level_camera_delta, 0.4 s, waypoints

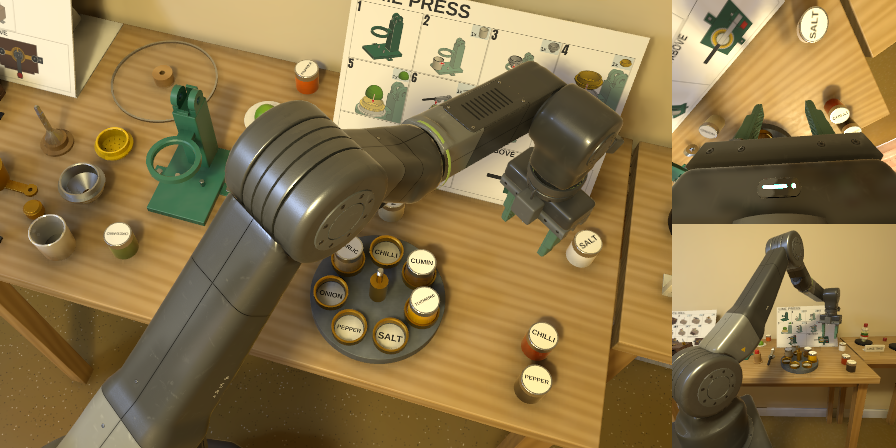R 266 840 473, -1 100 0, 61 0 -79, 60. Base. Camera 957, 0 87 50, 100 0 0

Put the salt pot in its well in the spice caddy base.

R610543519500500500500 B500500500
